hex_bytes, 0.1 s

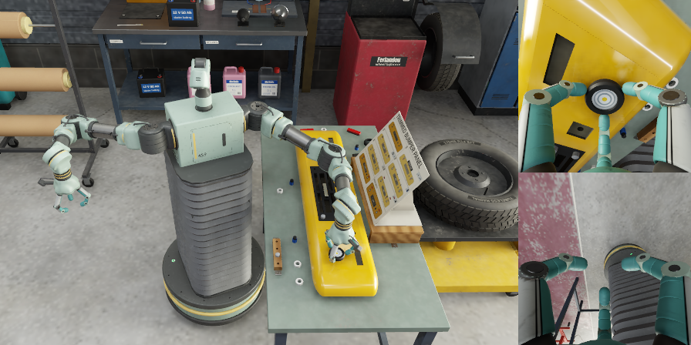R -699 1254 1258, 0 100 0, 49 0 87, 54, tips 0 -35 136, 30 17 136, -30 17 136. L 310 1302 1075, 0 100 0, -48 0 -88, 59, tips 0 37 143, 32 -19 141, -32 -19 141. Base. Camera 1382, 1 65 76, 100 -2 0

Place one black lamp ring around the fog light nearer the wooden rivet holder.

8008008008008008009DD8008008008008008008008008007FD80B7E580080080096780080C7FB800800800800800800800800800
